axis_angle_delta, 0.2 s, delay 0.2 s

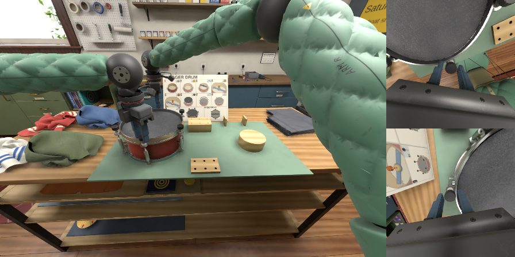R 812 206 156, 0 0 -100, -97 -24 0, 34. L 516 190 155, -1 0 -100, -58 -82 1, 34. Base. Head 1 32. Camera 151 7 422, 84 1 -54, 2 -100 0

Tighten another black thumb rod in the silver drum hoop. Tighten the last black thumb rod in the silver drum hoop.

right position: 0.0 0.1 0.0; rotation: 0.00 0.00 1.00 52.0
left position: 0.0 0.0 0.1; rotation: 0.01 0.00 1.00 52.1
base: 0.0 0.0 0.0
head: 0.2 0.0
